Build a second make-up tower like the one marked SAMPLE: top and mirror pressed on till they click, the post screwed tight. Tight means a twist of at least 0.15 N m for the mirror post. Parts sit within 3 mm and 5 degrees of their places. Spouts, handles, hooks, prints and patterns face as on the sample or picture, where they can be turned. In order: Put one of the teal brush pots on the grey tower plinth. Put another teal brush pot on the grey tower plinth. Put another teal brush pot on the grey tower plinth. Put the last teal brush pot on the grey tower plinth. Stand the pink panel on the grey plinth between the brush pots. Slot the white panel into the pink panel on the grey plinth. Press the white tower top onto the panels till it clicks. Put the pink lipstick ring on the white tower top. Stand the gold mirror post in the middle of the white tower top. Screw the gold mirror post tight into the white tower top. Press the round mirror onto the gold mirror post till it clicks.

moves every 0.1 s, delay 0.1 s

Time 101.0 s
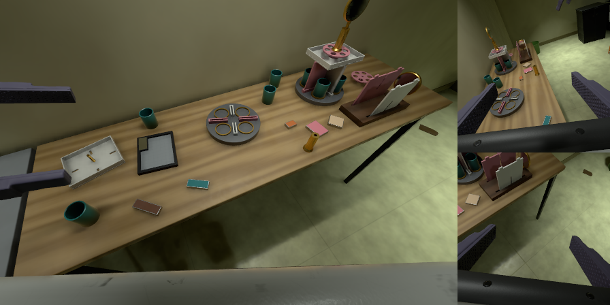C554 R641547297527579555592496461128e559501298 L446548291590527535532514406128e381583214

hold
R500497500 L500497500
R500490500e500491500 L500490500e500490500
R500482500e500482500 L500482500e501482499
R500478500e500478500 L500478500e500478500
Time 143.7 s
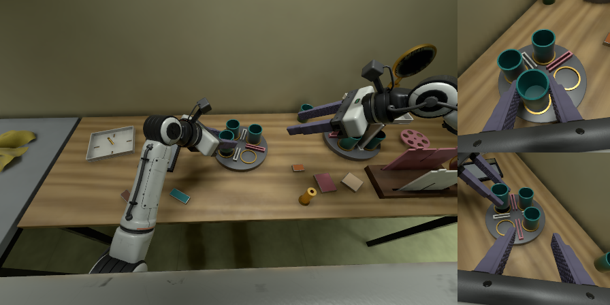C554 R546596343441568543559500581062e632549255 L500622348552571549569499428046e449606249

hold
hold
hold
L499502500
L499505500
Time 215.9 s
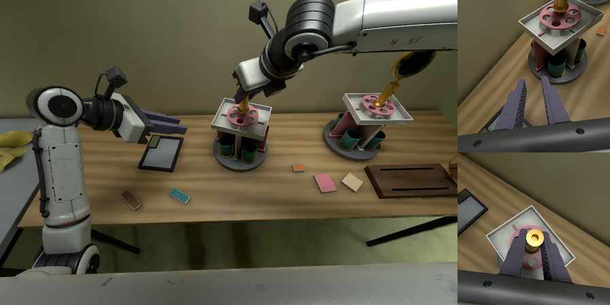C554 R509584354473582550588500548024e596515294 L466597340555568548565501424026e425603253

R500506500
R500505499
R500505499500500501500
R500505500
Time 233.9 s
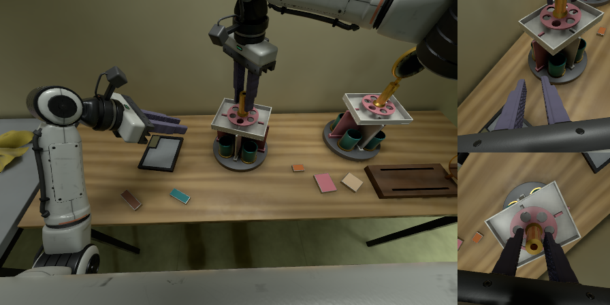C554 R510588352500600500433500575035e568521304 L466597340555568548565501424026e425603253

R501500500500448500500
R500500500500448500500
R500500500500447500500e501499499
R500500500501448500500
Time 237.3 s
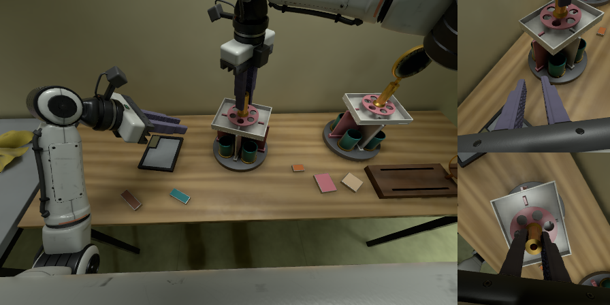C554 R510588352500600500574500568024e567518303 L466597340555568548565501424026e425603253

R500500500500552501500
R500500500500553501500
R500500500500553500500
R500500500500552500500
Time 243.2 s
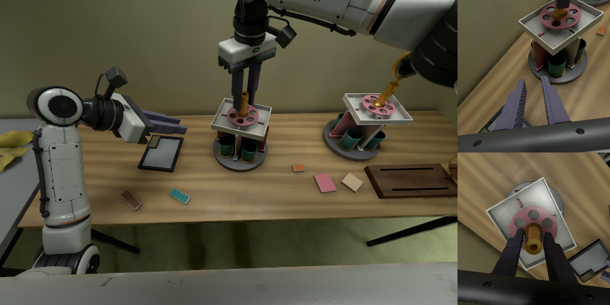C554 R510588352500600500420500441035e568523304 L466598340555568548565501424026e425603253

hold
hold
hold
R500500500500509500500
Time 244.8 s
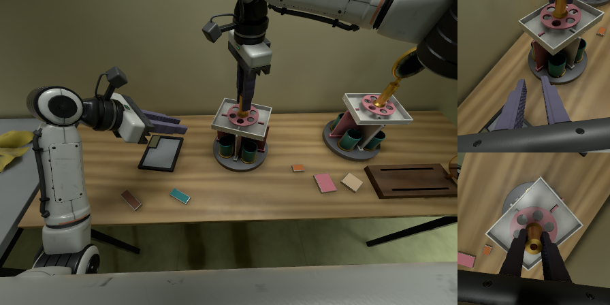C554 R510588352500600500474500597024e568520304 L466598340555568548565501424026e425603253

R500500500500552500500
R500500500500552501500
R500500500500553501500
R500500500500553501500
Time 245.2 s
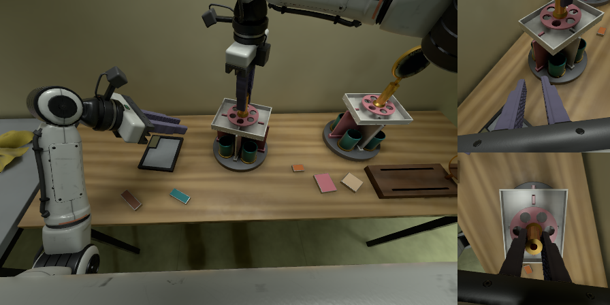C554 R510588352500600500552500586024e567518303 L466598340555568548565501424026e425603253

R499501500500553500500
R499501500500553500500
R500500500500552501500e500492498
R500500500500552501500
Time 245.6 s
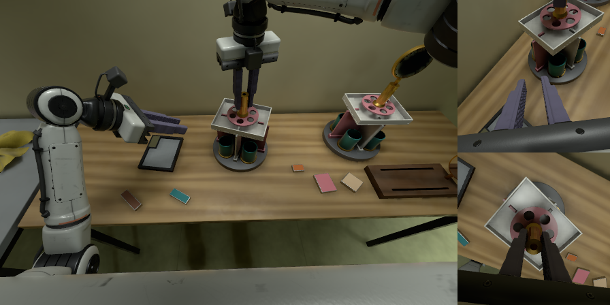C554 R510588352500600500598500521024e567517303 L466598340555568548565501424026e425603253

R500500500500553500500
R500500500500553501500
R500500500500553501500
R499500500500553500500
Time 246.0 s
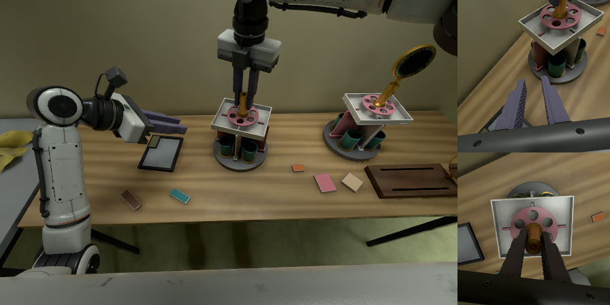C554 R510588352500600500583500445024e566514302 L466597340555568548565501424026e425603253

R500500500500553500500
R501500501500551500500
R501500501500546500500
R500500500500534500500
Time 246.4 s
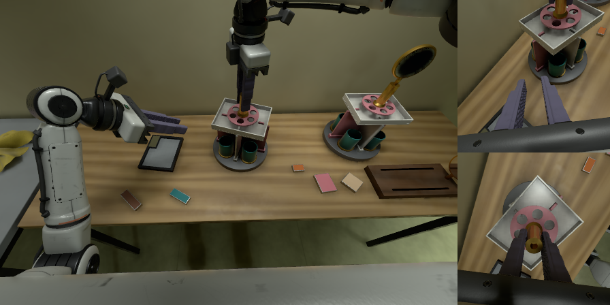C554 R510588352500600500522500402025e565512302 L466597340555568548565501424026e425603253

R500500500500516500500
R500500500500505500500
hold
hold
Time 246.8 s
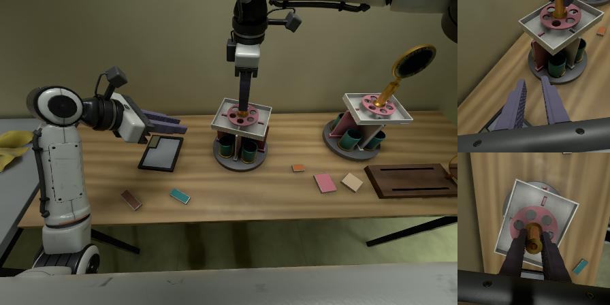C554 R510588352500600500491500400024e565511302 L466597340555568548565501424026e425603253

R500500500500501500514
hold
hold
hold
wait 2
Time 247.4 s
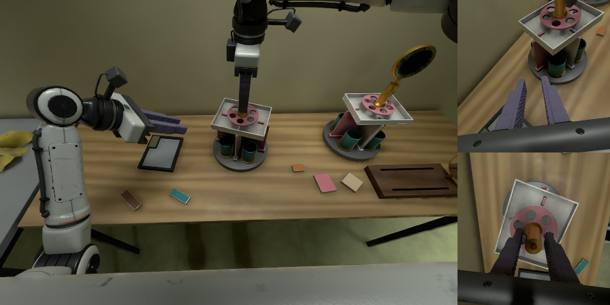C554 R510588352500600500491500400038e565511302 L466597340555568548565501424026e425603253

R500500500500491500500
R500500500500476500500
R500501500500463500500
R500501500500455500500
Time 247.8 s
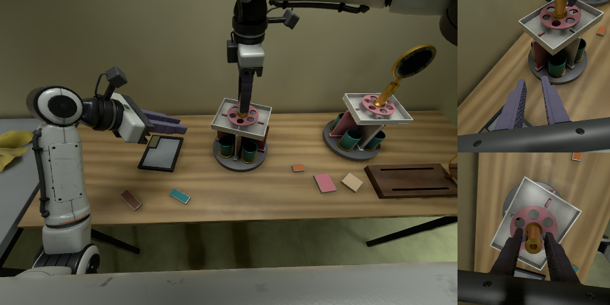C554 R510588352500600500515500401038e565512302 L466597340555568548565501424026e425603253

R500500500500451500500
R500499500500450500500
R500500500500453500500
R500500500501458500500e502500500
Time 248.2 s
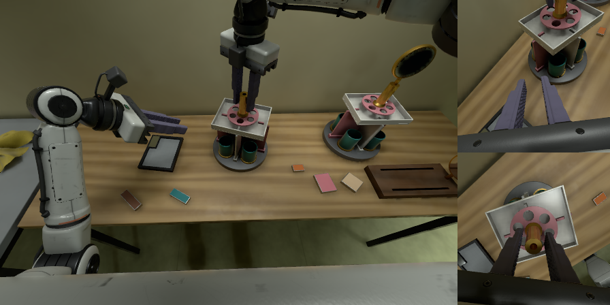C554 R510588352500600500578500437038e566514303 L466597340555568548565501424026e425603253

R500500500501470500500
R500500500500486500500
hold
hold
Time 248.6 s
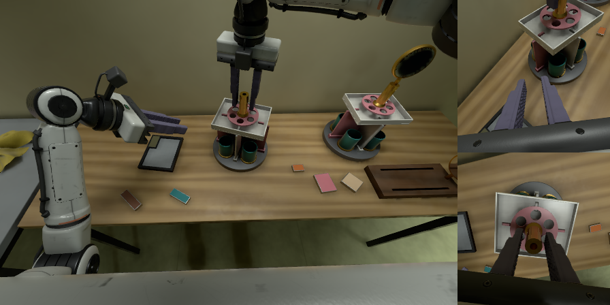C554 R510589352500600500595500469038e566515303 L466597340555568548565501424026e425603253

hold
R500493500
R500485500
R501473500
R505467499500498500500
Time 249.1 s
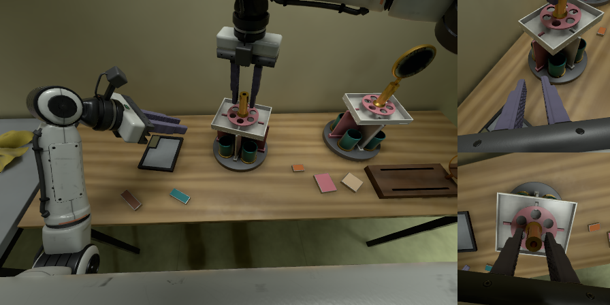C554 R510585352500600500595500469038e566513302 L466597340555568548565501424026e425603253

R523476495501492501500
R542492491501486502500
R551502490501484502500
R551506490501483502500
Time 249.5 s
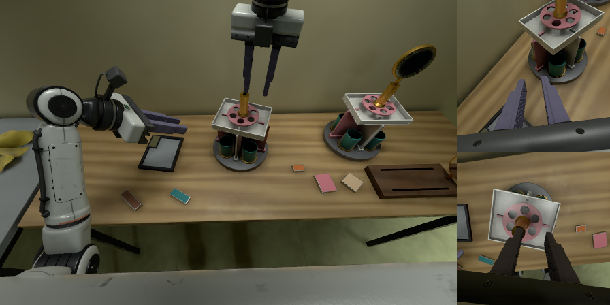C554 R520576350498600502598502480038e577509299 L466597340555568548565501424026e425603253

R550508490501483501500
R551509490501484501500
R552510490501486501500
R551510491501487500500e538508475
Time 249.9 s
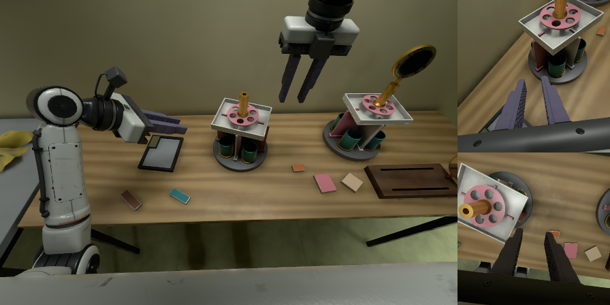C554 R543579346495600503600505506038e600512291 L466597340555568548565501424026e425603253

R551511491502487500500e535507473
R551512492503488500500
R551513492503490499500
R550513493503491499500
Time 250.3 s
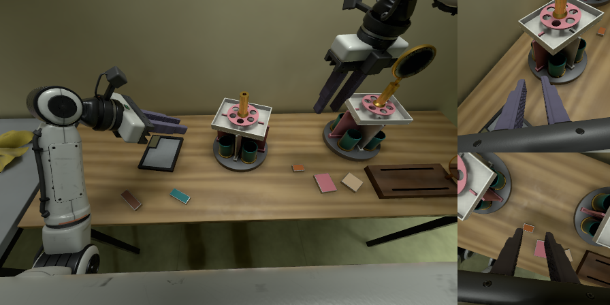C554 R566584343493600506597505525038e617516279 L466597340555568548565501424026e425603253

R550513494504492500500
R551513494505493500500
R552512495505494499500
R551511496504495500500
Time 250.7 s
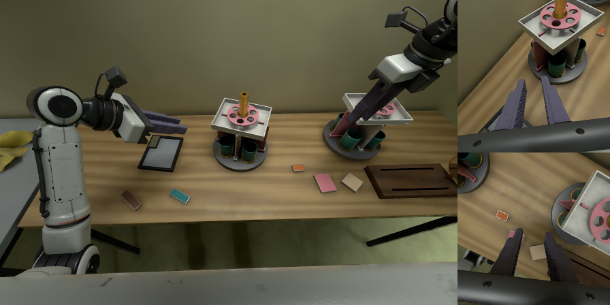C554 R588590340492599512593503538038e628523265 L466597340555568548565501424026e425603253

R551509497504496501500
R552507498504497501500
R553505498504499501500
R552503499504500501500
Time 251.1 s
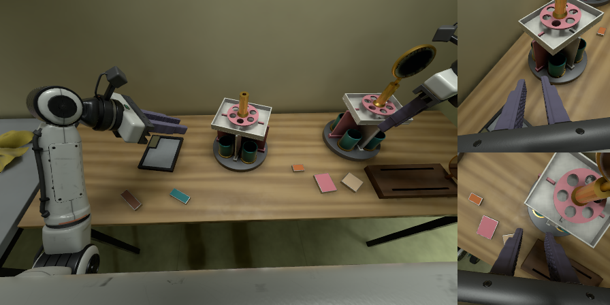C554 R611594339490598518590502544038e634528254 L466597340555568548565501424026e425603253

R552503498504501501500
R552503496505503502500
R551506491506506502500
R549510486506509502500
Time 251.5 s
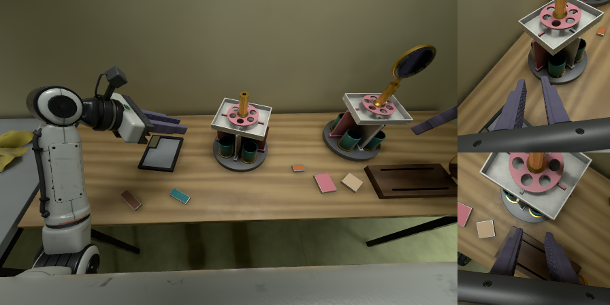C554 R634595338487596524591502542038e637531247 L466598340555568548565501424026e425603253

R547512481506510502500
R545514478507511501500
R543516475508513501500
R541517473508514501500e501511467 Le500500500
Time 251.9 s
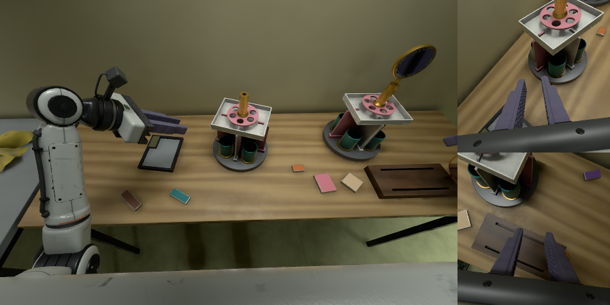C554 R656601330488593535596501529038e639534236 L466597340555568548565501424026e425603253

R537517473508513501500
R531516476507512500500
R523513481504509499500
R514507488503506500500
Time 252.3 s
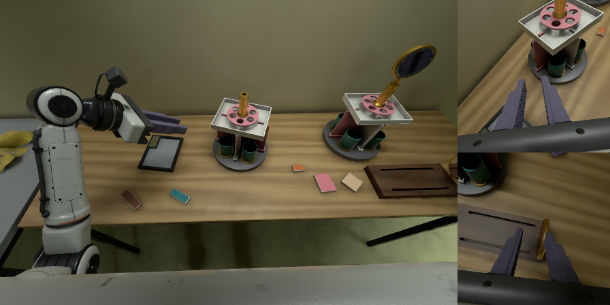C554 R672608319495588548600501509038e639538222 L466597340555568548565501424026e425603253

R506503494
hold
R500500501
hold
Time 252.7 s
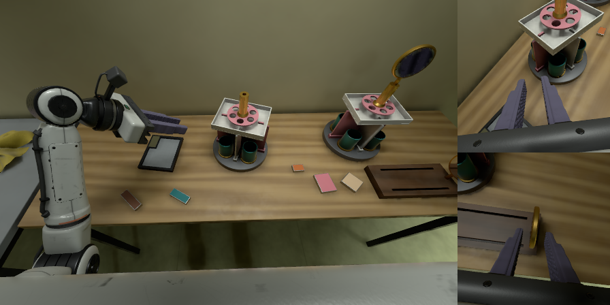C554 R676610315498586550600501504038e638539219 L466597340555568548565501424026e425603253

R500501500
R500504502
R500509506
R500517512500500499500
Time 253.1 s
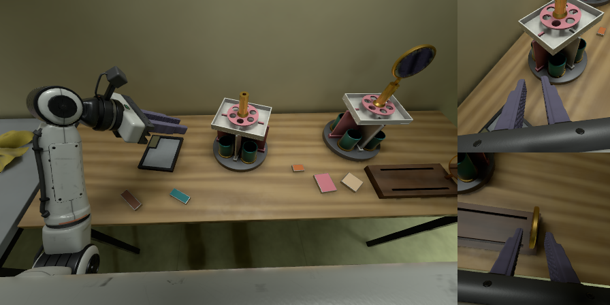C554 R676611316498587550600501504038e638539219 L466597340555568548565501424026e425603253

R499524515
R499524515
R500521513500500500486
R501515509
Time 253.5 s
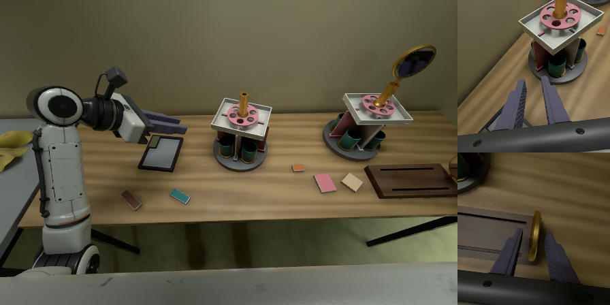C554 R676620322498587550600500504038e639537228 L466598340555568548565501424026e425603253

R501510506
R500505503
hold
hold
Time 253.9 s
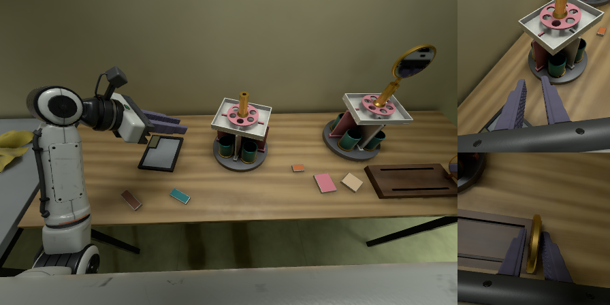C554 R676625325498587550600500504024e639536234 L466597340555568548565501424026e425603253

R500500500500500500476
hold
hold
hold
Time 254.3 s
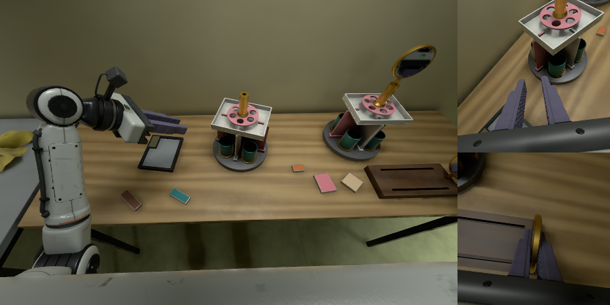C554 R676625325498587550600500504009e639536234 L466598340555568548565501424026e425603253

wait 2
R500494500
R500487500
R500482500
R499479501
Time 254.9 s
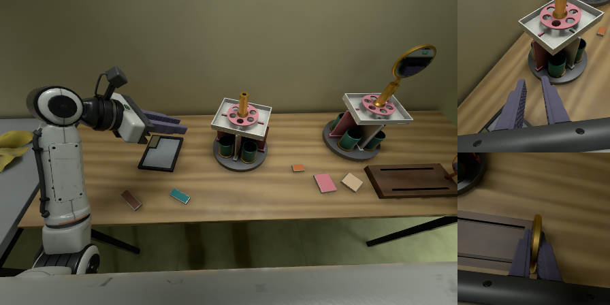C554 R676621325498587550600500504009e639536232 L466597340555568548565501424026e425603253

R492477503500497500500
R484477506500494500500
R473474510500490500500
R462472514500486500500
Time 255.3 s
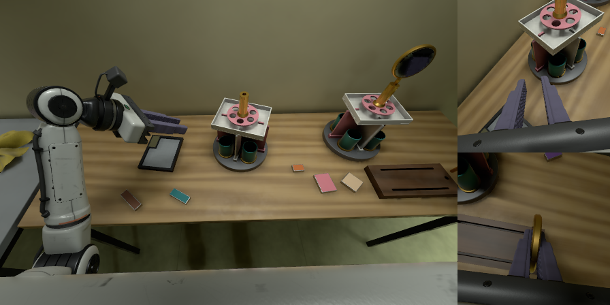C554 R671611327495587550599500510009e639537229 L466597340555568548565501424026e425603253

R457472515500485500500
R456473515500484501500
R454474514500485501500
R453475513500488500500
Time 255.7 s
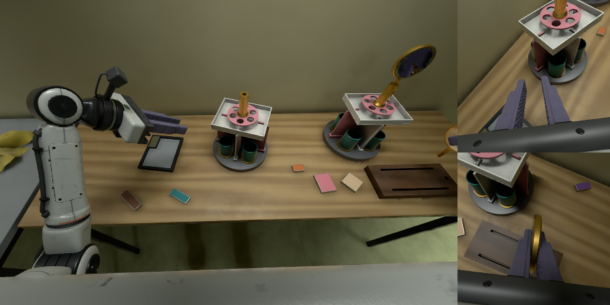C554 R652599333484587547594500533009e639536229 L466597340555568548565501424026e425603253

R452477511500490500500
R451479510500491501500
R451481509500494501500
R451482508500496501500
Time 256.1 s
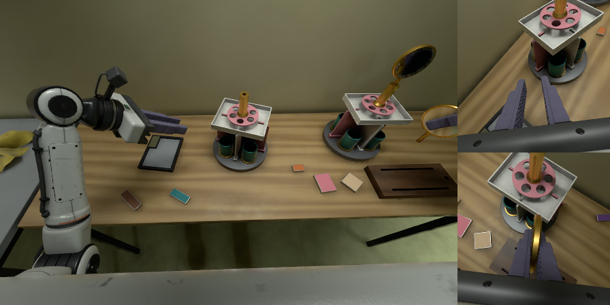C554 R631589337478587544589499546009e639535232 L466598340555568548565501424026e425603253

R451483507500497501500
R450484506500497501500
R450485506500497500500
R449485507500496500500
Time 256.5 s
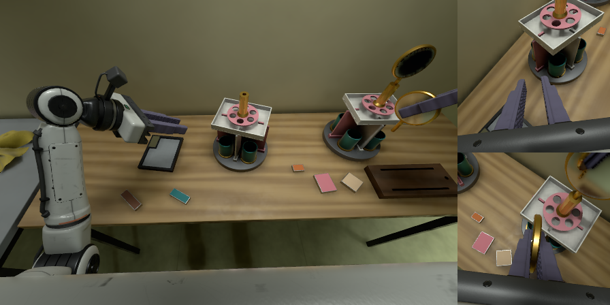C554 R608582340475587543587500550009e638533237 L466597340555568548565501424026e425603253

R449484508500495501500
R450484508500494501500e494488524
R450484508500493501500e492485527
R450484509500492500500e490484529
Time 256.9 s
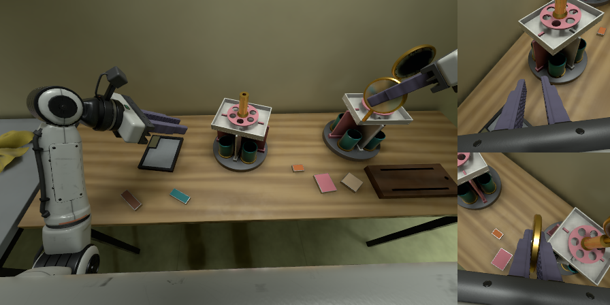C554 R586575343472587541582500557009e636529247 L466598340555568548565501424026e425603253

R450485509500490500500
R449485509500489501500
R449486509500489501500
R449486509500488500500
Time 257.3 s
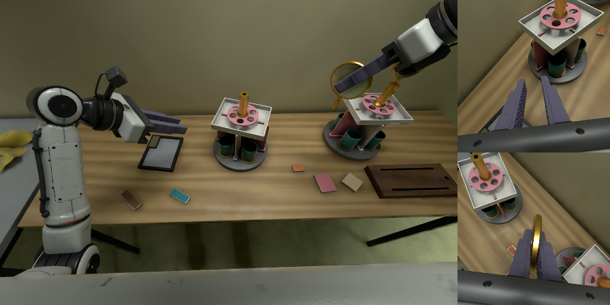C554 R563568347466587536573500569009e631522261 L466597340555568548565501424026e425603254

R449488508501487500500
R448489508501487501500e475488531
R448490507500487501500e471486531
R448490506500486500500
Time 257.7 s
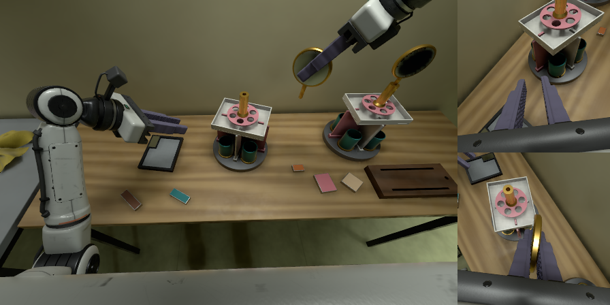C554 R540563350459587528558500582009e620517275 L466597340555568548565501424026e425603253

R448491506501485500500
R449492506501485500500
R452496505500486500500
R458501504500488500500
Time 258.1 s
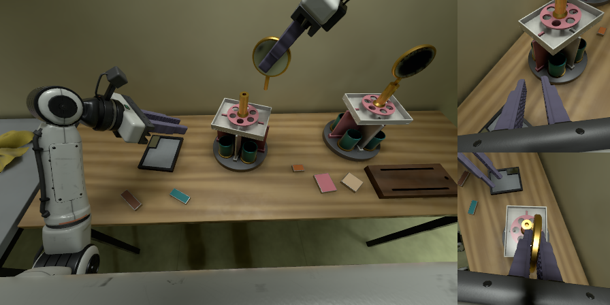C554 R517559353455587518538500593009e605513289 L466598340555568548565501424026e425603253

R472506503501492501500
R487509502
R497506501
R500502500500500500500
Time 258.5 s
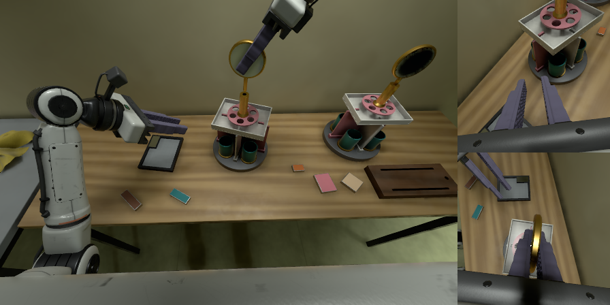C554 R507562354453587514528500596009e595515295 L466598340555568548565501424026e425603253

hold
hold
R501501499
R501503499
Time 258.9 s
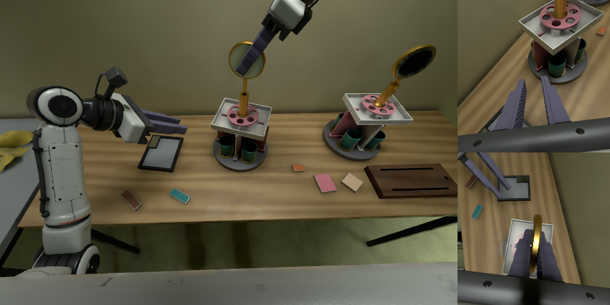C554 R507562354453587514528500596009e595515295 L466598340555568548565501424026e425603253

R500505499
R500506499
R500506500
R500505500
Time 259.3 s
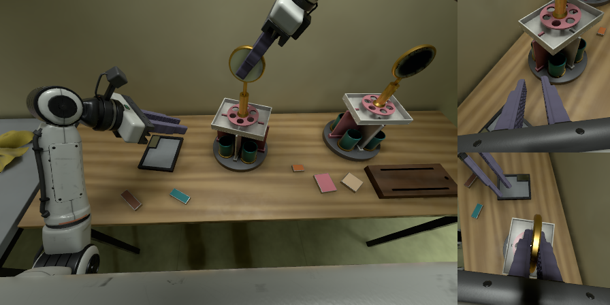C554 R507565353453587514528500596009e595516295 L466598340555568548565501424026e425603253

R500505500
R500505500
R500506500
R500506500
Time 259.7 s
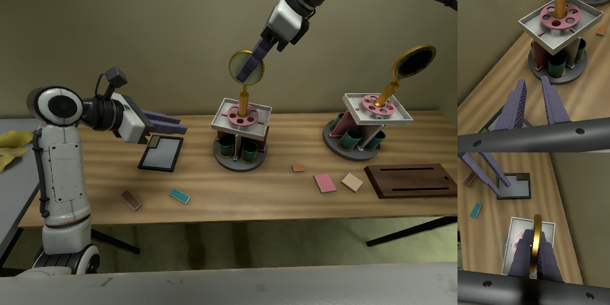C554 R507567353453587514528500596009e595517295 L466598340555568548565501424026e425603253

R501505500
R500503500
hold
hold
R500504500
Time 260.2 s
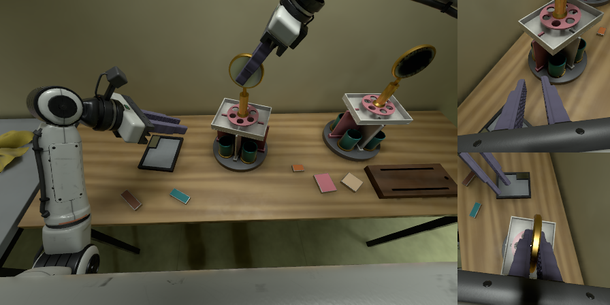C554 R507569353452587514528500596009e596518295 L466598340555568548565501424026e425603253

R500507500
R500509500
R501511500
hold
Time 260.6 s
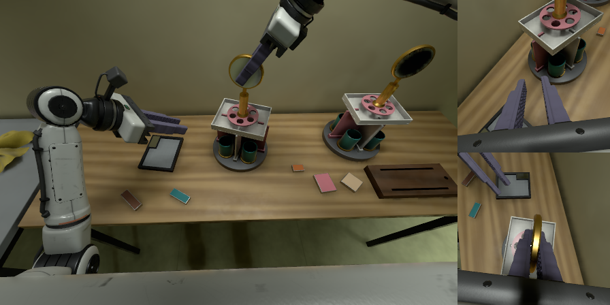C554 R507569354452587515528500596009e596518296 L466597340555568548565501424026e425603254

hold
R500505500
R500499500500500500500
R500495500
R500492500e499493499
R500491500
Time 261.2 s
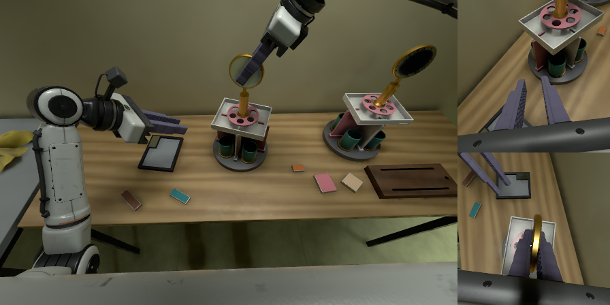C554 R507569353452587514528500596009e596518295 L466598340555568548565501424026e425603253

hold
hold
hold
R500502499
R500506499500500500521
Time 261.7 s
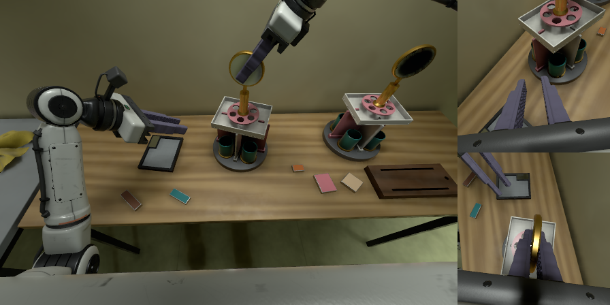C554 R507567353452587514528500596009e596516295 L466598340555568548565501424026e425603253

R500505500
hold
hold
hold
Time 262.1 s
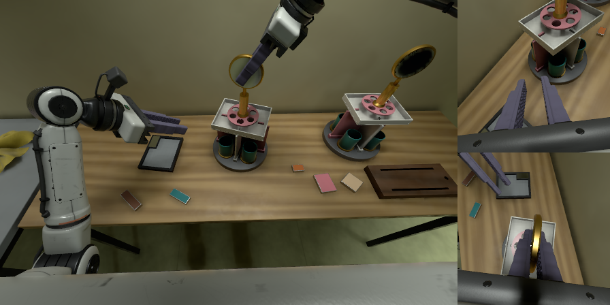C554 R507569353452587514528500596009e596517295 L466598340555568548565501424026e425603253

hold
hold
hold
R503495499 L495500500
R507487498 L489500500
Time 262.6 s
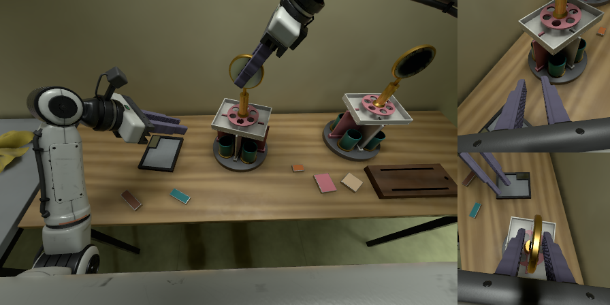C554 R507569353452587514528500596030e596517295 L466598340555568548565501424026e425603253

R512476496 L479500499
R515467495500499500500 L470499498
R514458496500497501500 L466499498
R511453497500496501500 L468499499
